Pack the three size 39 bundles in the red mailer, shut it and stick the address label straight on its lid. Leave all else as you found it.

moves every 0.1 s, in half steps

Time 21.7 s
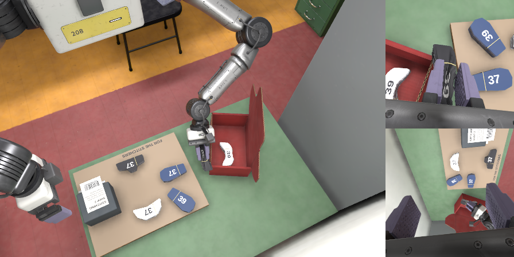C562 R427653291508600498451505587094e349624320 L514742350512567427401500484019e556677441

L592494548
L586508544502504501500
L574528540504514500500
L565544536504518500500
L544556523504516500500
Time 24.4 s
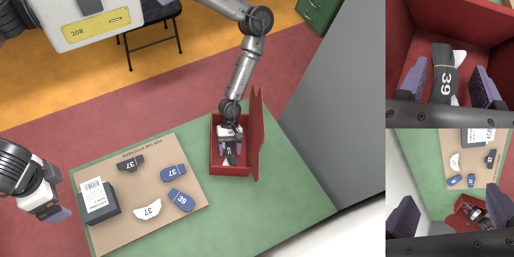C562 R427653291507600498451505587094e349624320 L539763361504570429400500495060e559677454

L499428509500498500500
L486432503498494499500
L469438490497488498500
L455448474496482500500
L449460465494478501500
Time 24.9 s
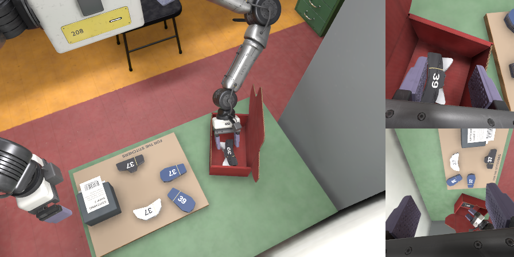C562 R427653291508600498451505587094e349624320 L535745361509569428401501488060e562670455

L445472456494476501507
L443486448496474500500
L442498435494470501511
L438510426496464502500
L434516421496462502515
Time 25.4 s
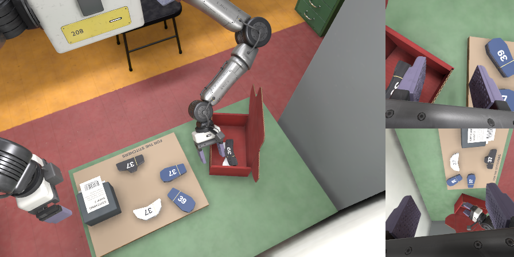C562 R427653291508600498451505587094e349624320 L519741345528566430408498461068e553682438

L432514417497462501500
L432510417498462499500
L431506419501462498500e399534394
L434504428502464497500e398524403
L443504441500470496500e405516422
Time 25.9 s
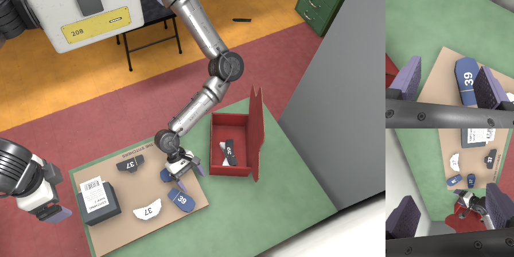C562 R427653291507600498451505587094e349624320 L503744326549565442425498434075e528693411

L457514456499474497500
L468524464499478497500
L478534475501482498500
L485540486501486498500
L493534496500490500500
